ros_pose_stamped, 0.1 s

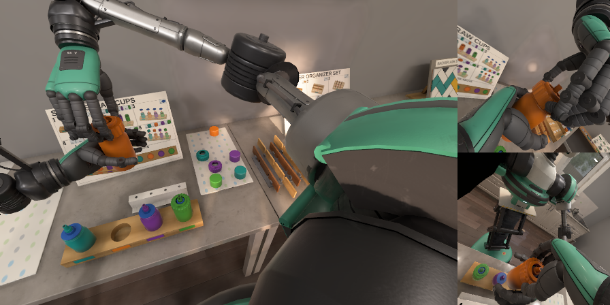R 450 -104 396, -1 0 -100, -81 58 1, 50, tips 16 12 124, 21 75 125, 4 78 125, -12 71 122, -27 88 109. L 437 -130 331, -60 -80 -9, -80 60 2, 71, tips 15 -4 124, 21 -90 125, 4 -91 125, -12 -91 122, -28 -90 109. Base. Head -44 42. Camera 67 -58 613, 52 -52 -68, -70 -72 1
right_pose: {position: {x: 0.4501, y: -0.1039, z: 0.3959}, orientation: {x: 0.458, y: -0.889, z: -0.004, w: 0.003}}
right_gripper: {position: 0.0497}
right_thumb: {thumb_x: 0.0155, thumb_y: 0.0115, thumb_z: 0.1245}
right_index: {index_x: 0.0210, index_y: 0.0748, index_z: 0.1254}
right_middle: {middle_x: 0.0041, middle_y: 0.0776, middle_z: 0.1253}
right_ring: {ring_x: -0.0125, ring_y: 0.0711, ring_z: 0.1215}
right_little: {little_x: -0.0275, little_y: 0.0884, little_z: 0.1095}
left_pose: {position: {x: 0.4369, y: -0.1300, z: 0.3311}, orientation: {x: 0.336, y: -0.658, z: 0.296, w: 0.606}}
left_gripper: {position: 0.0714}
left_thumb: {thumb_x: 0.0151, thumb_y: -0.0041, thumb_z: 0.1241}
left_index: {index_x: 0.0213, index_y: -0.0903, index_z: 0.1254}
left_middle: {middle_x: 0.0042, middle_y: -0.0906, middle_z: 0.1250}
left_ring: {ring_x: -0.0122, ring_y: -0.0912, ring_z: 0.1215}
left_little: {little_x: -0.0280, little_y: -0.0900, little_z: 0.1090}
base: {forward: 0.0000, left: 0.0000, turn_left: 0.000}
head: {pan: -0.773, tilt: 0.741}

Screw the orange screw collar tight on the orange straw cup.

right_pose: {position: {x: 0.4499, y: -0.1038, z: 0.3963}, orientation: {x: 0.458, y: -0.889, z: -0.004, w: 0.003}}
right_gripper: {position: 0.0346}
right_thumb: {thumb_x: 0.0165, thumb_y: 0.0345, thumb_z: 0.1207}
right_index: {index_x: 0.0205, index_y: 0.0631, index_z: 0.1232}
right_middle: {middle_x: 0.0048, middle_y: 0.0686, middle_z: 0.1233}
right_ring: {ring_x: -0.0124, ring_y: 0.0695, ring_z: 0.1211}
right_little: {little_x: -0.0277, little_y: 0.0898, little_z: 0.1087}
left_pose: {position: {x: 0.4370, y: -0.1293, z: 0.3314}, orientation: {x: 0.337, y: -0.658, z: 0.296, w: 0.605}}
left_gripper: {position: 0.0594}
left_thumb: {thumb_x: 0.0151, thumb_y: -0.0171, thumb_z: 0.1241}
left_index: {index_x: 0.0213, index_y: -0.0843, index_z: 0.1254}
left_middle: {middle_x: 0.0042, middle_y: -0.0876, middle_z: 0.1250}
left_ring: {ring_x: -0.0122, ring_y: -0.0875, ring_z: 0.1215}
left_little: {little_x: -0.0280, little_y: -0.0900, little_z: 0.1093}
base: {forward: 0.0001, left: 0.0000, turn_left: 0.000}
head: {pan: -0.771, tilt: 0.741}
